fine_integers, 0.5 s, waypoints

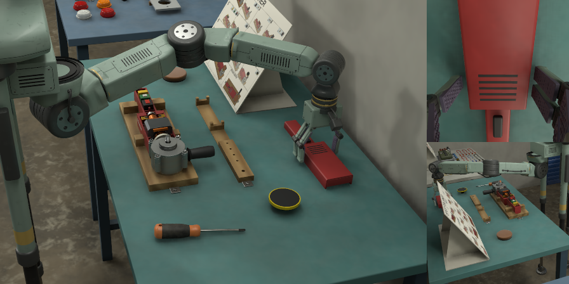R 860 -121 23, 0 0 -100, -100 -2 0, 92. Base. Camera 154 -1377 974, 26 79 -55, 95 -30 3
86003,-12122,2289,22428,-21936,36,9226,0,0,0

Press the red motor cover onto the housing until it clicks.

86003,-12122,2289,22427,-21940,48,6124,-6,14,-1
